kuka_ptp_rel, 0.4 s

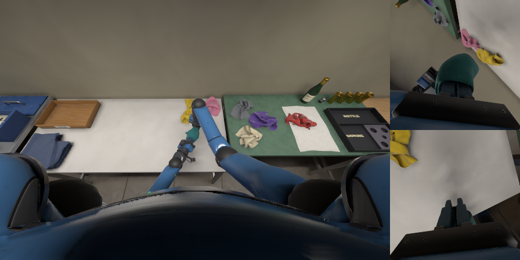R joints -22 29 67 5 -100 -132, 547 -10 180, -10 4 -99, -42 -91 0, 14. L joints -27 -16 91 -160 -6 -161, 491 13 197, 89 -42 -15, 25 75 -62, 10. Torso joints 841. Base. Head 0 60. Camera 97 0 950, 50 0 -87, 0 -100 0

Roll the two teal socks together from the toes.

R: PTP_REL {A1 -0.02, A2 0.00, A3 0.07, A4 -0.01, A5 -0.06, A6 0.02}
R: GRIP(8.1)
L: PTP_REL {A1 -0.16, A2 -1.74, A3 1.82, A4 1.43, A5 0.02, A6 -1.41}
L: GRIP(11.4)
